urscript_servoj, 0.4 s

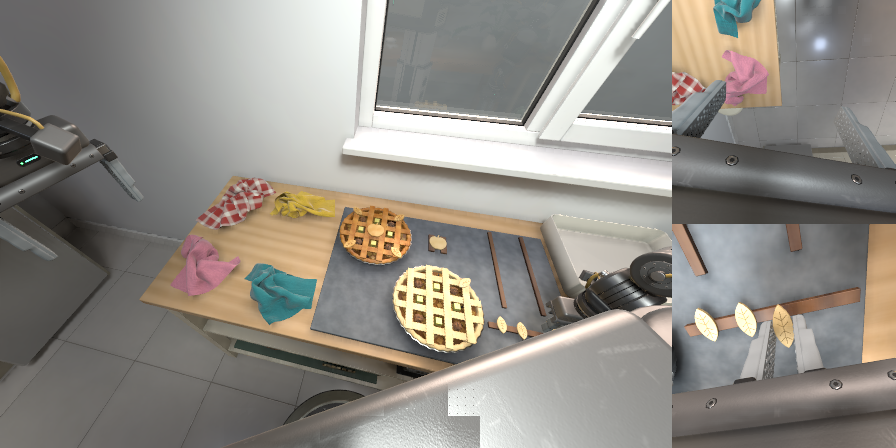R joints 70 102 -118 111 -43 -12 -58, 173 -607 72, 0 0 -100, -48 -88 0, 19. L joints 141 32 -118 119 -72 38 -143, 438 239 469, 1 0 -100, -70 71 0, 110. Torso joints 820. Base. Head -16 50. Camera 124 -22 732, 62 -18 -77, -28 -96 0
servoj([1.2165, 1.7809, -2.0662, 1.9446, -0.7420, -0.2065, -1.0177]) # right
rq_move(211) # right
servoj([2.4685, 0.5671, -2.0586, 2.0770, -1.2490, 0.6557, -2.4990]) # left
rq_move(0) # left
set_torso([0.820])
set_base([0.000, 0.000, 0.0000])
set_head([-0.2794, 0.8727])

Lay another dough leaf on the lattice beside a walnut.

servoj([1.2045, 1.7790, -1.9907, 2.0940, -0.8303, -0.2911, -1.0318]) # right
rq_move(214) # right
servoj([2.4680, 0.5675, -2.0594, 2.0758, -1.2492, 0.6554, -2.5007]) # left
set_head([-0.2808, 0.8708])
